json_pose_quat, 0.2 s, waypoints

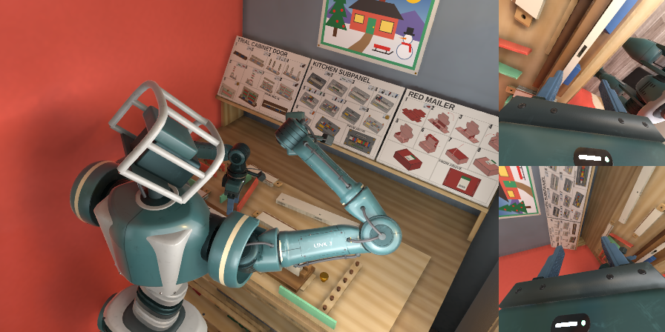R 414 -212 533, 84 17 -51, -45 -31 -84, 70. L 395 -7 176, -15 3 -99, -96 -22 14, 68. Base. Camera -528 -510 1154, 72 34 -61, 45 -89 3
{"right": {"position": [0.414, -0.212, 0.533], "rotation": [0.348, -0.728, 0.475, -0.350], "gripper": 0.070}, "left": {"position": [0.395, -0.007, 0.176], "rotation": [0.036, 0.779, -0.622, -0.070], "gripper": 0.068}, "base": [0.000, 0.000, 0.000]}

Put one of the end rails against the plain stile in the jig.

{"left": {"position": [0.404, 0.030, 0.179], "rotation": [0.041, 0.822, -0.560, -0.097]}}
